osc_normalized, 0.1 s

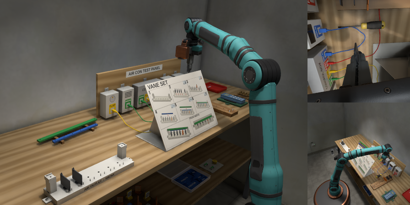R 735 -225 254, 0 0 -100, -97 -25 0, 2. Base. Camera -306 1039 649, 67 -65 -36, -67 -74 6

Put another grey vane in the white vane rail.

[-0.016, 0.179, 0.025, 0.005, -0.004, 0.075, 1.00, 0.000, 0.000, 0.000]
